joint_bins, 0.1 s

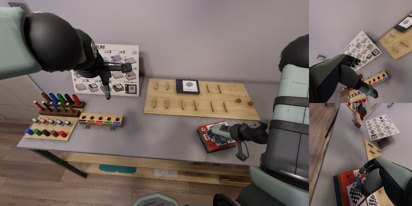R joints 129 23 -49 133 -62 6 -88, 332 -330 875, 0 -1 -100, 82 57 0, 6, tips 15 25 90, 15 50 91, 5 37 55, -8 32 49. L joints 158 13 53 110 53 -19 3, 475 60 1153, 0 0 -100, -100 0 0, 81, tips 13 10 103, 18 -89 104, 3 -89 105, -11 -90 102. Torso joints 729. Base. Camera 128 -17 1457, 62 -13 -77, -21 -98 0

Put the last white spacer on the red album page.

128 128 128 129 128 128 127 5 128 128 128 128 128 128 128 128 128 128 128 128 128 128 128 128 128 128 128 255 128 128 128 128 128 128 128 128 128 128 128 128 128 128 128 128
